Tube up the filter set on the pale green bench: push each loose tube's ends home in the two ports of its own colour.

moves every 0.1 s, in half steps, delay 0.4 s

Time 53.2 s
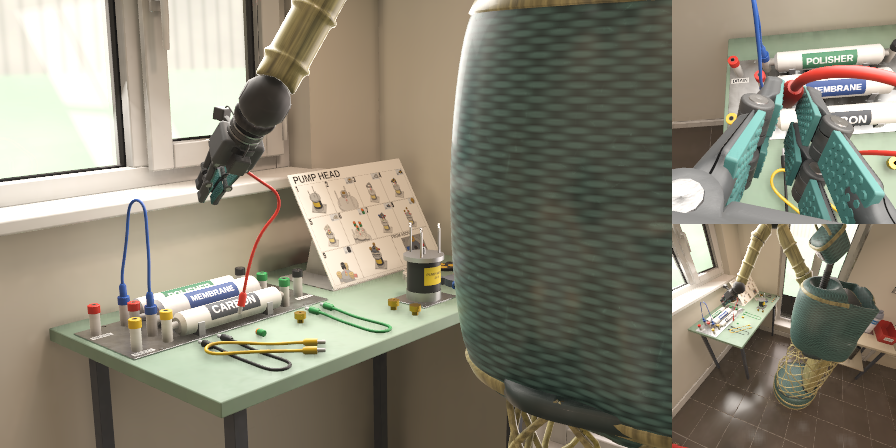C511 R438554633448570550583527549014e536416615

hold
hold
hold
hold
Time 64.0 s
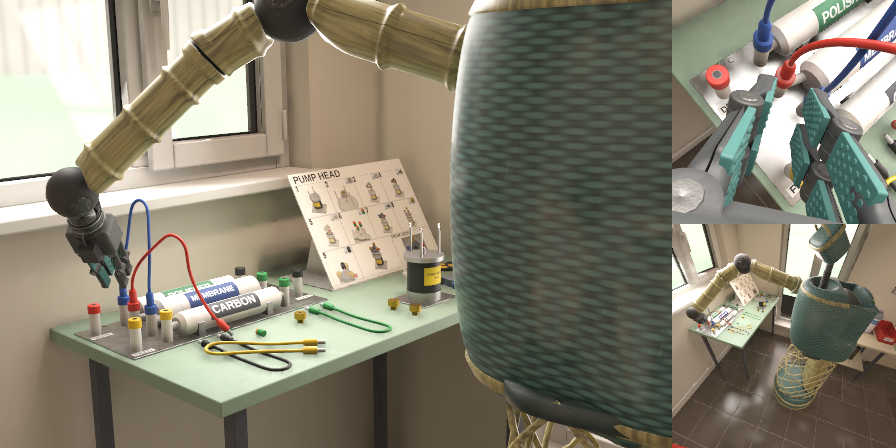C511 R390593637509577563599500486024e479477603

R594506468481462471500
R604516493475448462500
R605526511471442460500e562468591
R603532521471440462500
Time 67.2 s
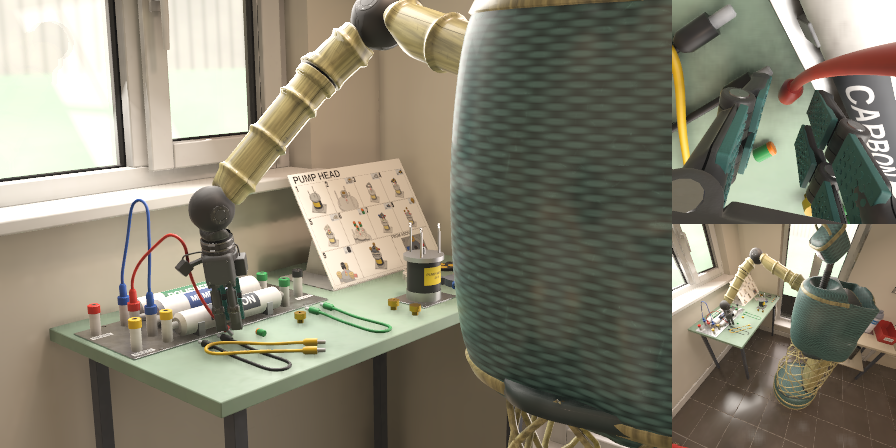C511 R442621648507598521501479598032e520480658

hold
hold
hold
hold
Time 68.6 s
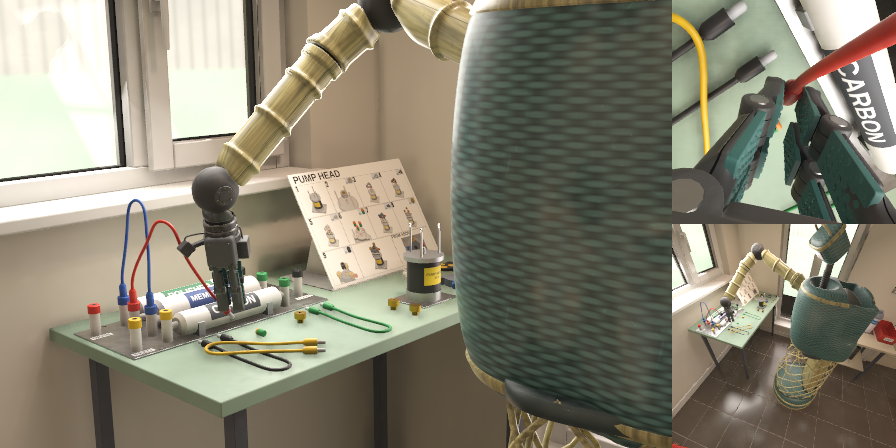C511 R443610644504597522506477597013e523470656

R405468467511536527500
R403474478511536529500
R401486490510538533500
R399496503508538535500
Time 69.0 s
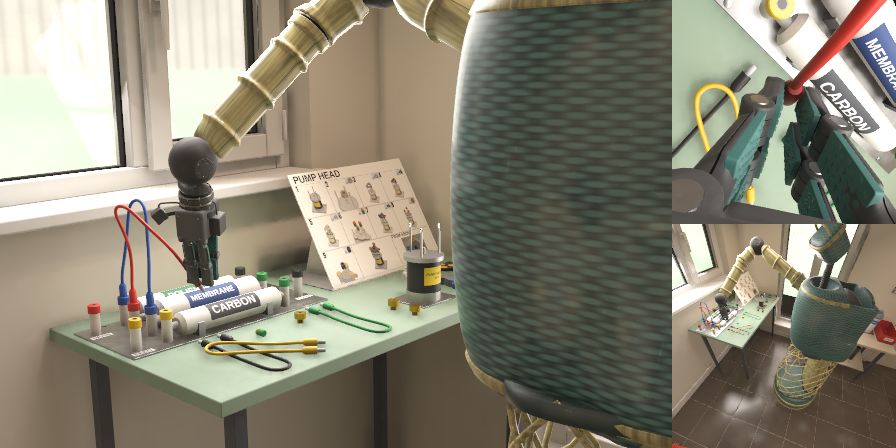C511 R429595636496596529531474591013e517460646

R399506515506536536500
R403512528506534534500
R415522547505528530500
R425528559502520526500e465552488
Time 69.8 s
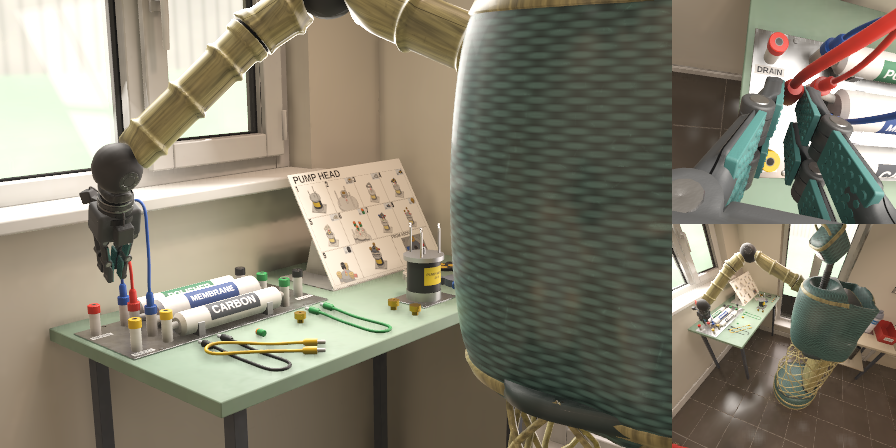C511 R387591637476585547582492557013e494468625

R498510511
hold
hold
hold
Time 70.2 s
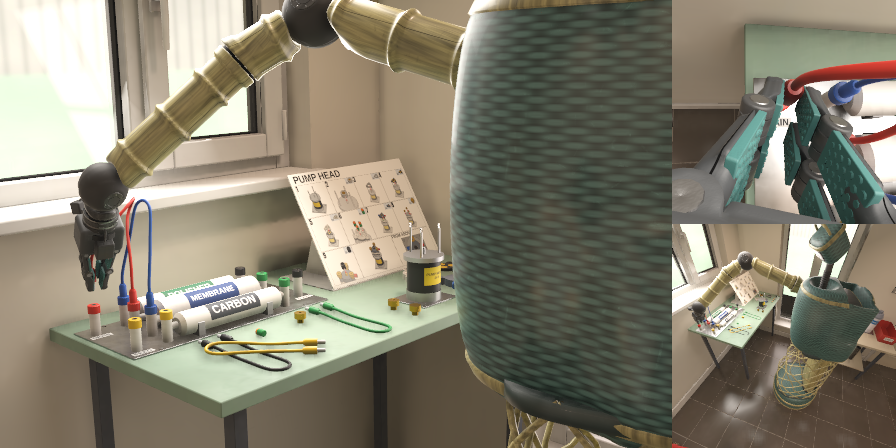C511 R377599648472582549587500550013e489480625

R500500502500500502500
R500500502
R500500500500500500500
hold
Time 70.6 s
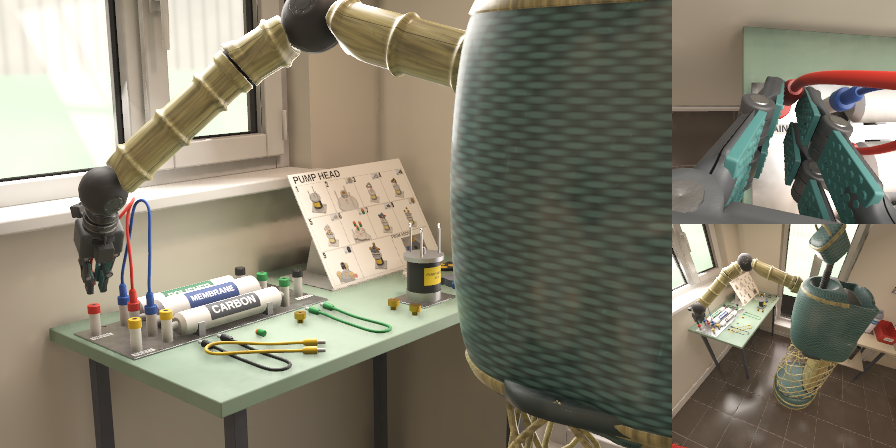C511 R377600649472582550587500550013e489481625

hold
R502506500
R502514500500500498500
R500522498498500498500
R498526498498500498500
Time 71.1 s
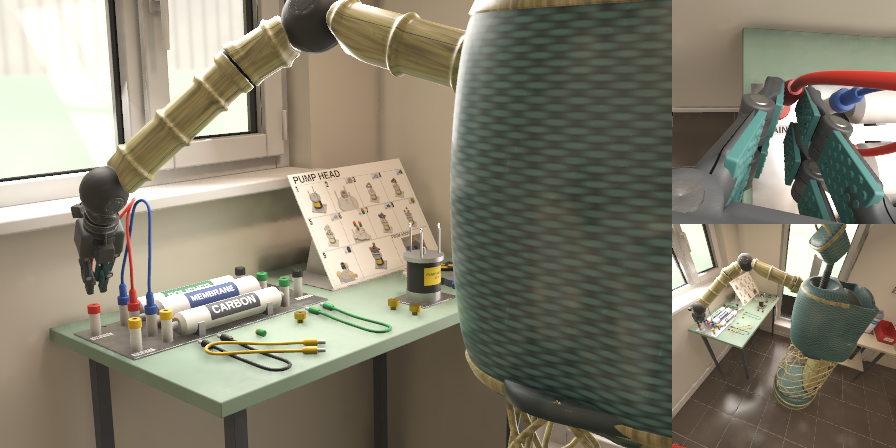C511 R377600649471582550587500550013e489481625

R500522498
R500518498
R500514500
R500510500
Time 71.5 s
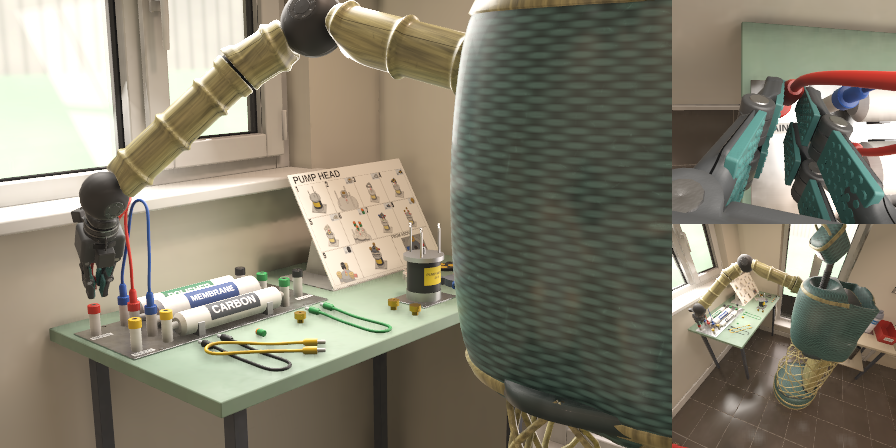C511 R377603649472583549587500550013e488483625

hold
hold
hold
hold
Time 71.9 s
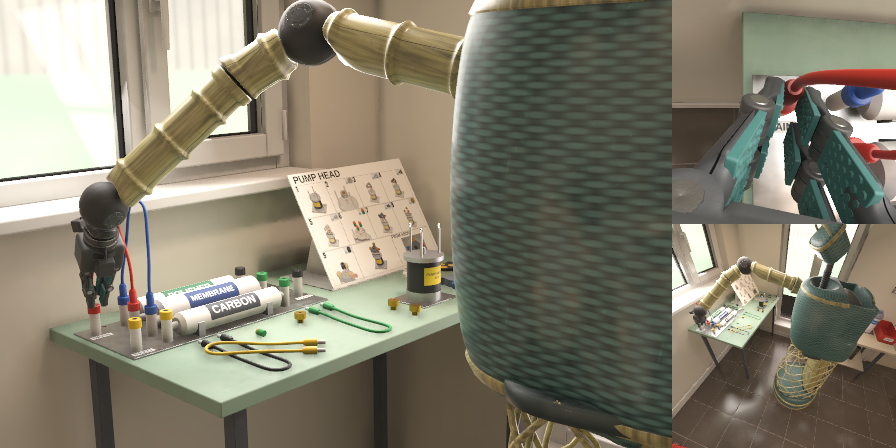C511 R376608649472583549587499550013e487487625

R500508500
R500514500498500498500
R500522500
R500532502495500497500
R500538502
R500544502495500497500
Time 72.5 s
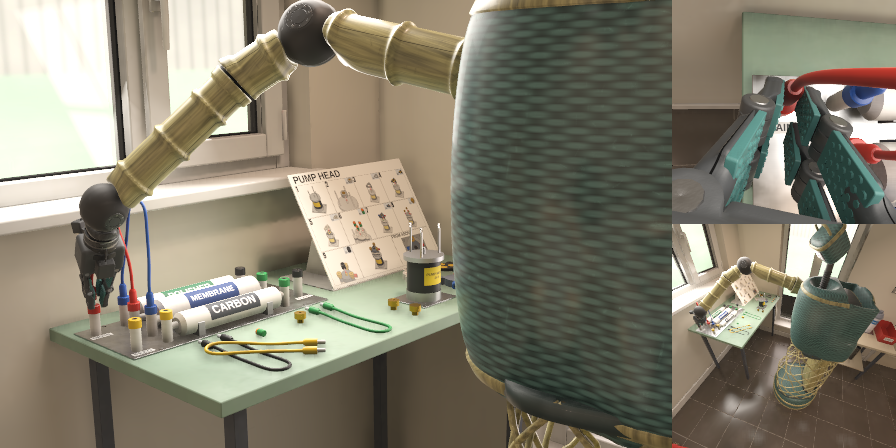C511 R376608649472582549587500550013e487487625

R500548502
R500548502
R500540502493498493500
R500538502
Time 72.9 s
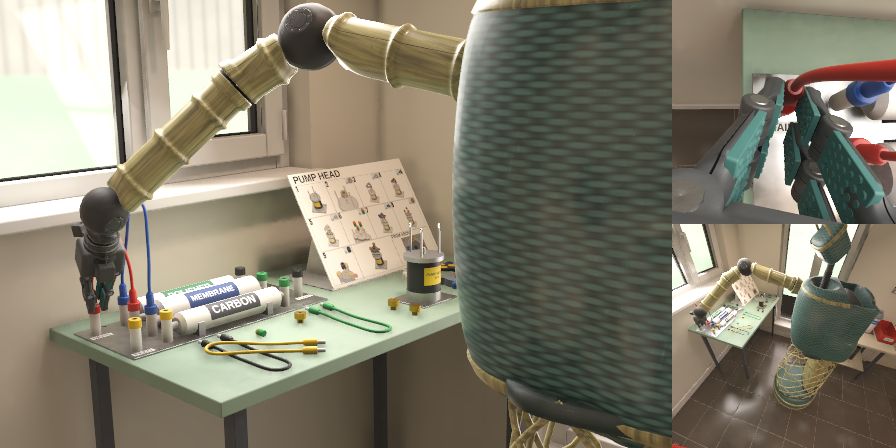C511 R376610649472582549587500550013e486489625

R500528502493498495500
R502518502
R502504500495500497500
R502494500498500498500
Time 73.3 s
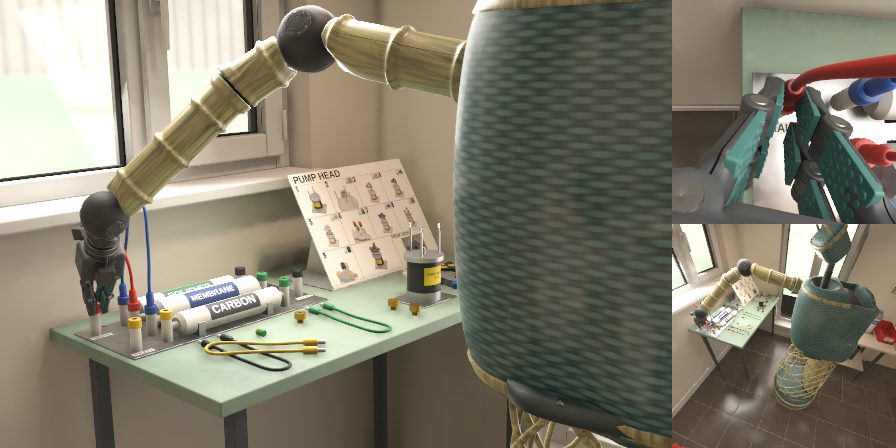C511 R376611649472582550587500550013e486490624

hold
R502492500
hold
R502492500502500500500
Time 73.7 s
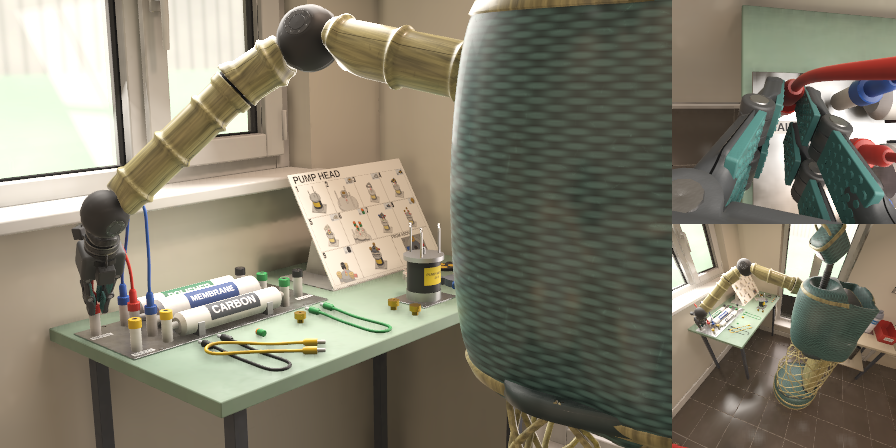C511 R376611649472583549587500550013e486489625

hold
R502494500502500500510
hold
hold
R500500498
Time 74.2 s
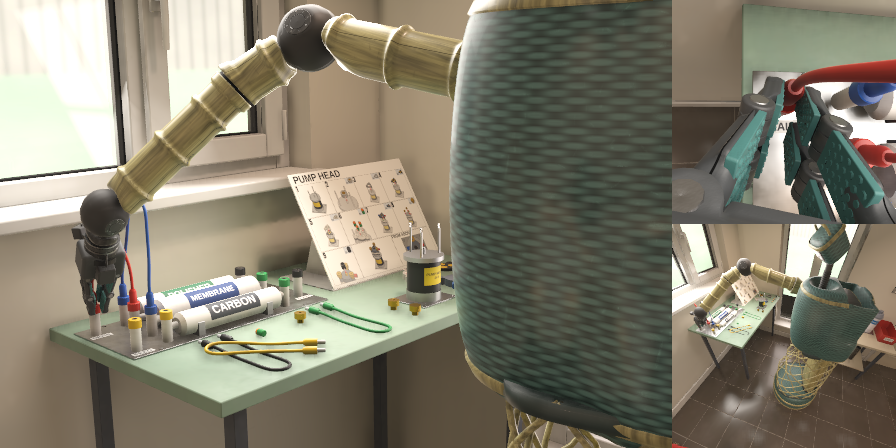C511 R376611649472583548586500550013e487489626

hold
R503490493
R506480489
R511466480
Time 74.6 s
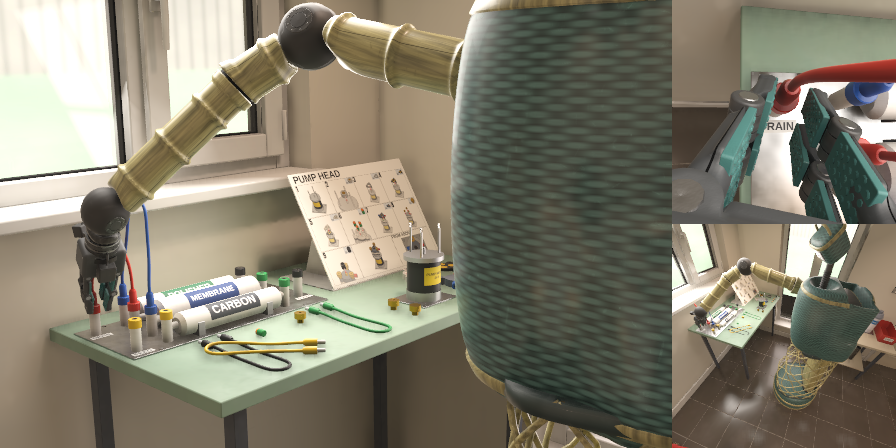C511 R377610649472583549586499550023e487488626

R514458475e509454490
R512462478
R508474485
R505490493
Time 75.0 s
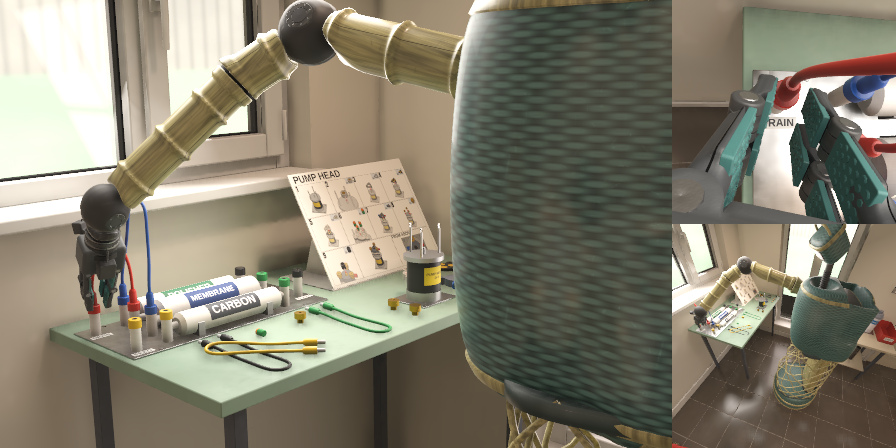C511 R378607647472583549586499550023e487486625

hold
hold
hold
hold
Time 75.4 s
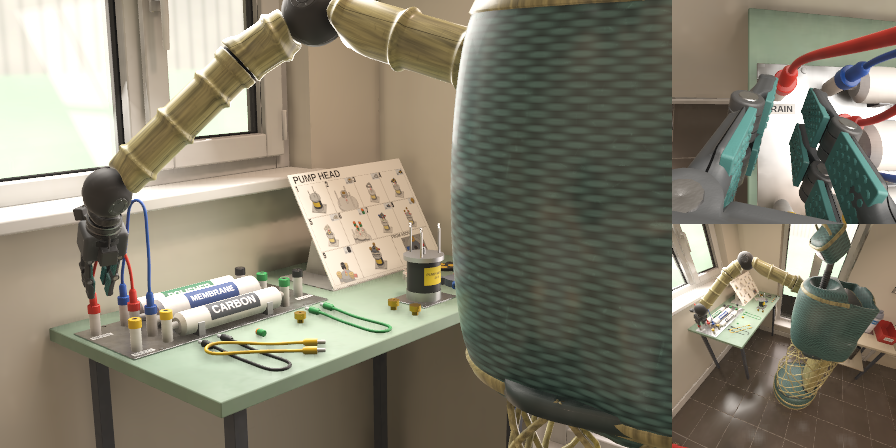C511 R380600643472583549586499550023e489478624

hold
R505484491
R510464478
R522436462
R530414450
R533400442
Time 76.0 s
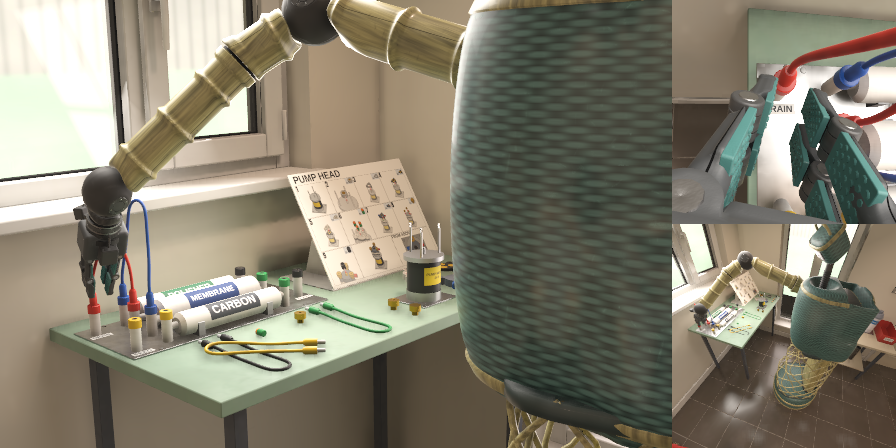C511 R380600643472583549586499550023e489478624

R541404442500500498500
R570440458500498488500e541430493
R599482475498492476509e542450511
R617514486494484454500
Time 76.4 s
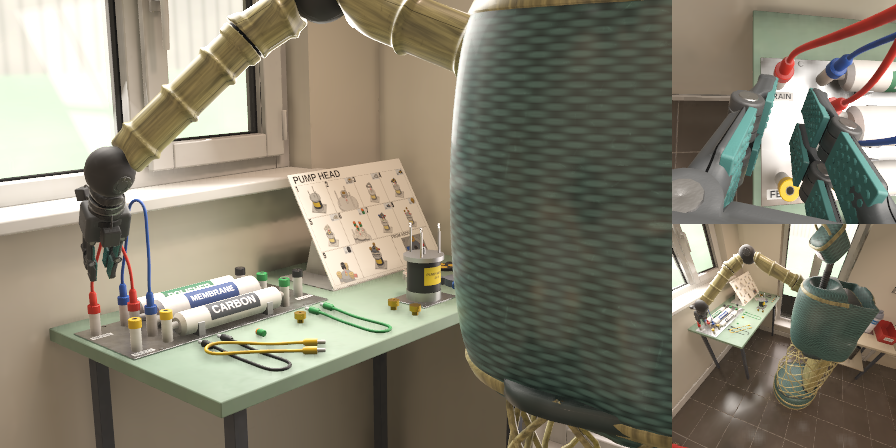C511 R384588636472583549586500551023e493466622

R624528491489476435500
R624536491484470428500
R624540491478468427500
R626542491472470430500
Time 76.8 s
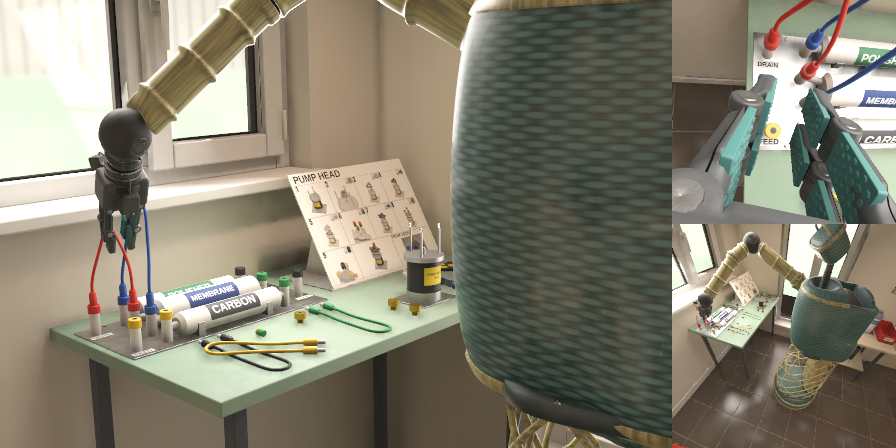C511 R399574626477585548584493553029e502451621

R622544492466470431500e509556553
R620550492462470433500e505566552
R616556491457470436500e505578554
R614562493451474439500e505590556
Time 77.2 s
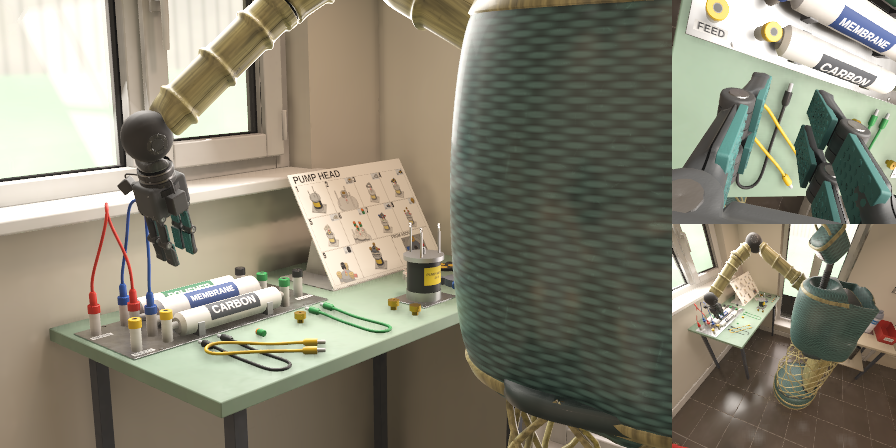C511 R426581624512592537560463571032e508455632

R608568494448476444500e503600552
R594576494449480452500e499606545
R578582495457486463500e498602535
R552568495476494478500
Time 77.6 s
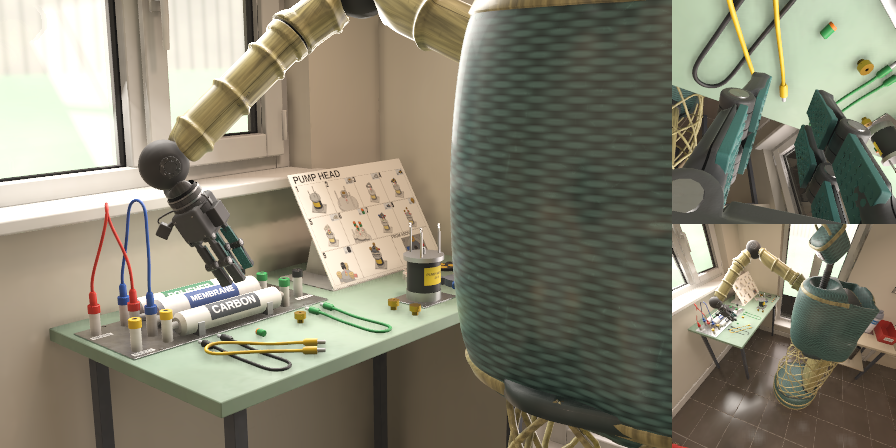C511 R452592622549585520522466591032e510468644

R528546497
R510522498
R504506497500500500500
hold
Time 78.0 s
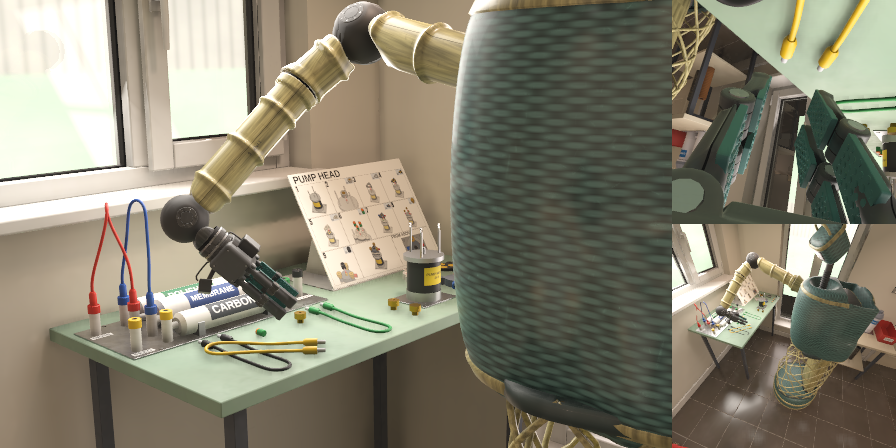C511 R472608621574567502500497600032e511489654

hold
hold
hold
hold
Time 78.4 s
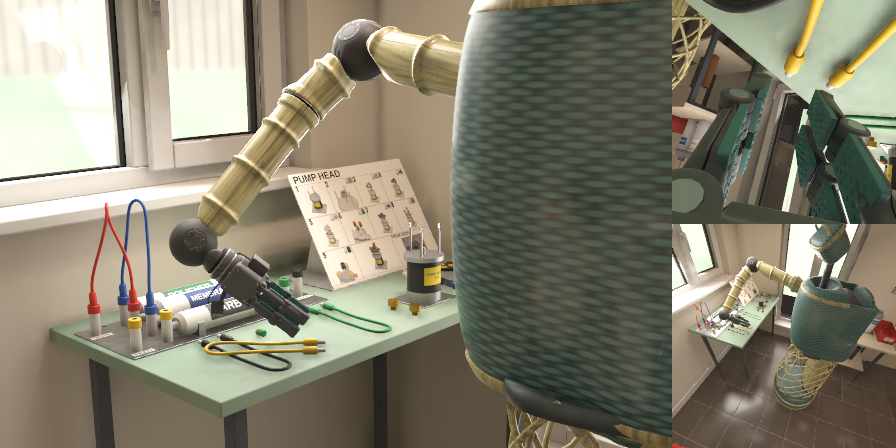C511 R476615621577564500500500600032e511494655

R498498498
hold
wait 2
R506506499
R510516500500498500500
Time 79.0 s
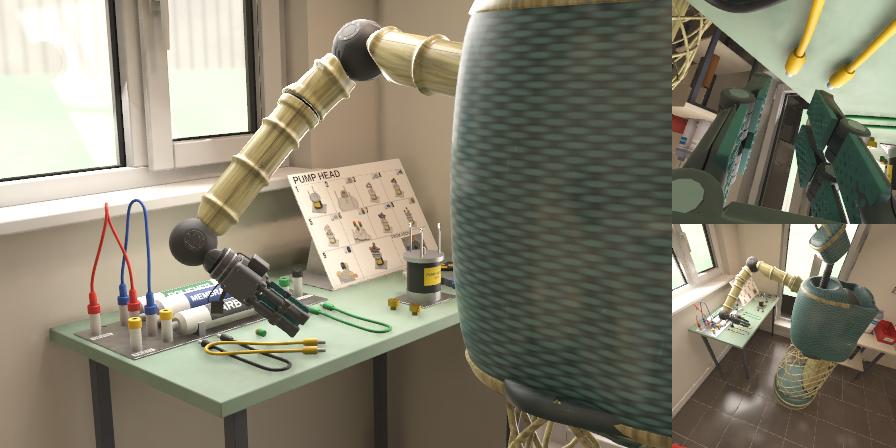C511 R475614621577564500500500600032e511494655

R518530501
R525538502500498500500
R522534500
R514524500
R508514501
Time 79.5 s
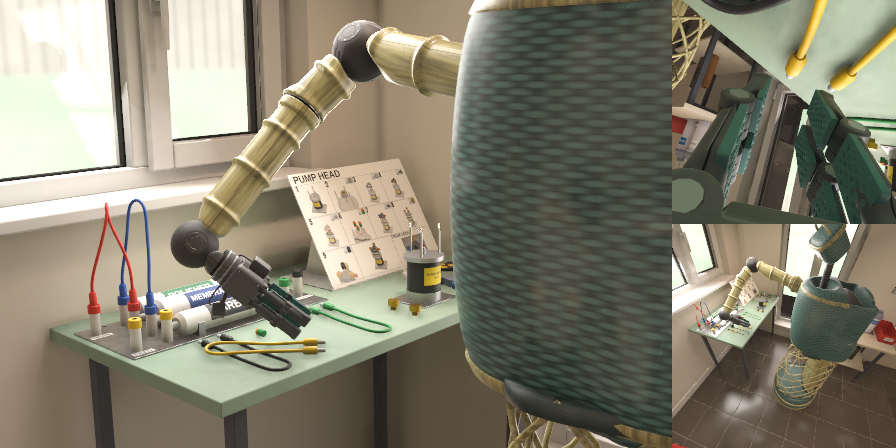C511 R477616621577564500499500600032e511495655

R504508499
R502504500
hold
R500498500500500500468
